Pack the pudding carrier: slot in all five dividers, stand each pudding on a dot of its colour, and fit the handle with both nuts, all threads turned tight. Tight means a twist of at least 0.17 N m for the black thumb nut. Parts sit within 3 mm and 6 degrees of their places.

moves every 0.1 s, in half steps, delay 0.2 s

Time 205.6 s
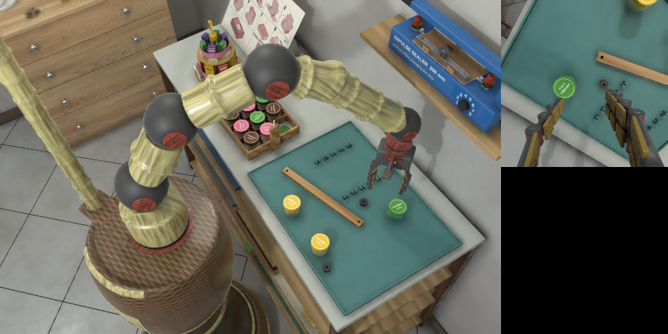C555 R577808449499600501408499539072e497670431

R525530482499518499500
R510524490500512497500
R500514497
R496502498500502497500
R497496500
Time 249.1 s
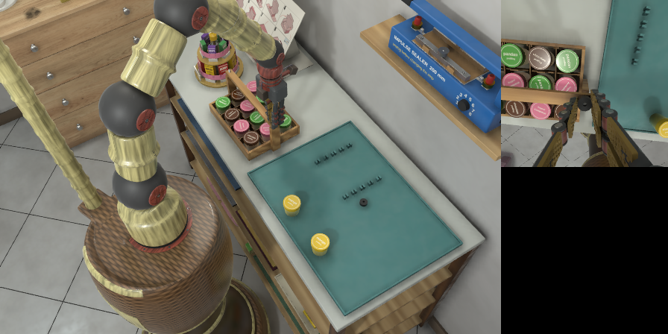C555 R495803513500600500564500424022e454653459

R501496499501614501500
R499496499500616500500
R499496499500616500500
R499496499501616501500
R499496499501616501500
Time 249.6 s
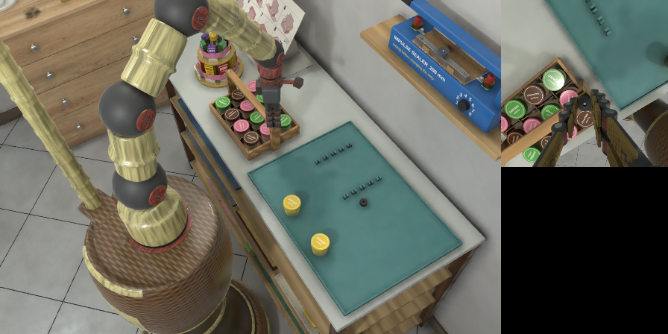C555 R495803513500600500486500401022e454653459

R499496499501616501500
R500496500500616500500
R500496500500616500500
R500496500503616500500
R500496500503616500500
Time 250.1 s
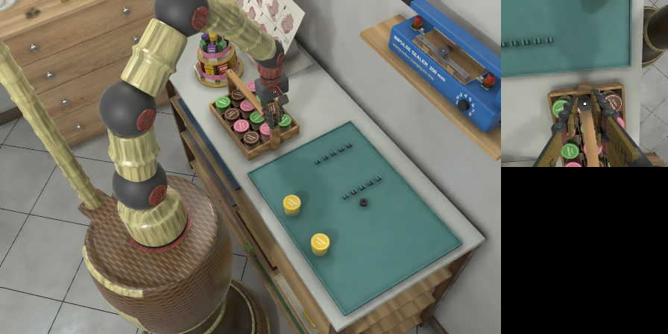C555 R495803513500600499407500463022e454653460

R500496500503616500500
R500496500501616501500
R500496500501614501500
R500496500501614499500
R500496500501616499500
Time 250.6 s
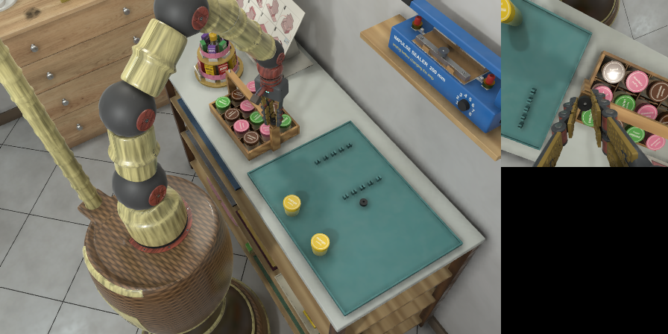C555 R495803513500600499421500562022e454653460

R500496500503616500500
R500496500503616500500
R500496500503616500500
R500496500503616500500
R500496500503616500500
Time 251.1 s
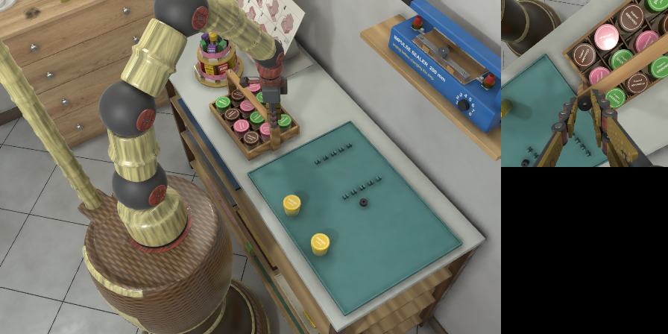C555 R495803513500600499513501599022e454653460

R500496500501616499500
R500496500501616499500
R500496500503616500500
R500496500503616500500
R501496499501616499500
